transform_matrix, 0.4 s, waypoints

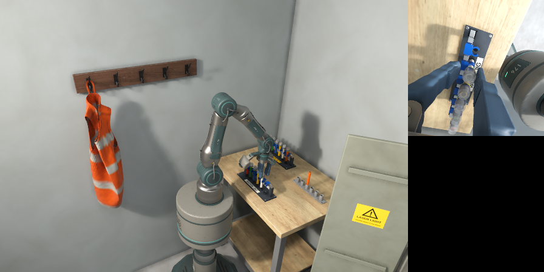R 371 16 127, -2 0 -100, -98 -18 2, 33. Base. Camera -385 -1270 1218, 25 84 -49, 96 -29 0
matrix: 0.181 -0.983 -0.017 0.371 -0.983 -0.181 -0.001 0.016 -0.002 0.017 -1.000 0.127; gripper: 0.033
base: 0.000 0.000 0.000

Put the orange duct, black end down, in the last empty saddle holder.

matrix: 0.181 -0.983 -0.018 0.369 -0.984 -0.181 -0.002 0.016 -0.002 0.018 -1.000 0.139
